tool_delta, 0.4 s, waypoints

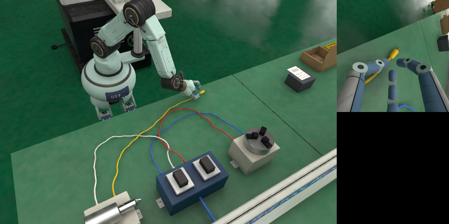R 188 905 981, 61 64 46, 78 -39 -49, 19, tips 0 -18 146, 15 9 147, -15 9 147. Base. Camera 951, 2 74 67, 100 -3 0

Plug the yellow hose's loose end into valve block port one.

R501500539499504500501t500500500i500499500m500500500 B500500500
